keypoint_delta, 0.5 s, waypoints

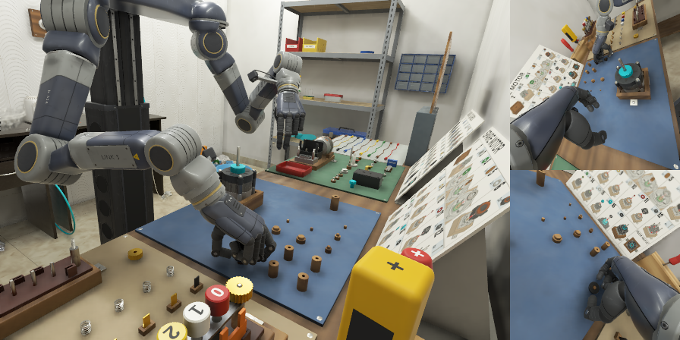R -4 328 452, 0 100 4, 99 0 -13, 21, tips 16 22 106, 17 72 108, 6 44 74, -10 40 66, -21 39 60. L 85 178 802, 0 100 0, -5 0 100, 48, tips 15 -15 124, 24 -78 126, 7 -78 125, -9 -40 66, -21 -39 59. Base. Camera 332, 2 32 95, 100 -6 0

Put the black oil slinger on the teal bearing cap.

R500500500509500499491500501t501505500i501492500m500500500r500500500l500500500 L500500500500500504500500495t500500500m500500500r500500500l500500500 B500500500
